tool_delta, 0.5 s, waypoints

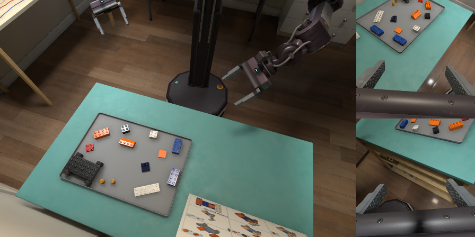R -288 568 823, 37 65 -66, -93 22 -31, 110. L 197 577 465, -74 65 -18, -26 -2 97, 110. Base. Camera 807, 0 86 51, 100 0 0

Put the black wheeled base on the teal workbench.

R500505502500500500500 L501499504500500500500 B568418575
